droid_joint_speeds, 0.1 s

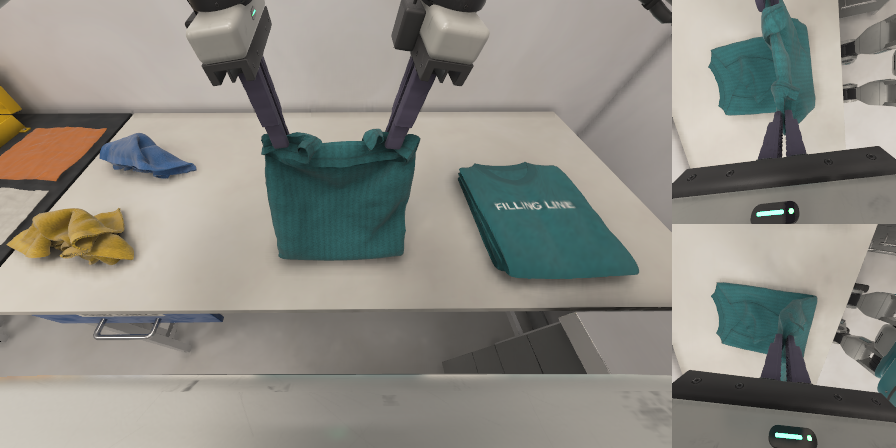R joints 102 30 -77 92 -79 99 -25, 475 -92 1060, 7 13 -99, -100 0 -8, 8. L joints 102 29 -77 92 101 -99 -24, 476 87 1060, 8 -14 -99, -100 0 -8, 6. Torso joints 330. Base. Head 0 54. Camera 143 0 1289, 58 0 -81, 0 -100 0

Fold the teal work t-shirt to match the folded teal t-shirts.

[-0.16, -0.08, -0.12, -0.24, -0.29, -0.22, -0.25, 0.95, -0.16, -0.07, -0.09, -0.22, -0.30, 0.20, -0.22, 0.95, 0.000, 0.000, 0.000, 0.00, 0.00, 0.00]
